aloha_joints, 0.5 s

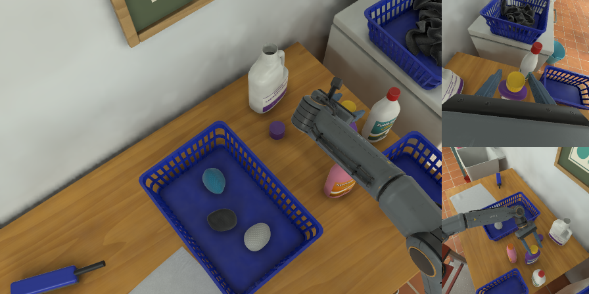R joints -41 29 77 -50 71 94, 736 307 261, 58 -45 -68, -61 -80 1, 74. Torso joints 499. Camera 3 482 1393, 43 15 -89, 17 -98 -8
[-0.713, 0.514, 1.341, -0.867, 1.233, 1.642, 0.58, 0.499]

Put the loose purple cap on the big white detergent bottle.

[-0.755, 0.498, 1.332, -0.868, 1.269, 1.561, 0.58, 0.499]
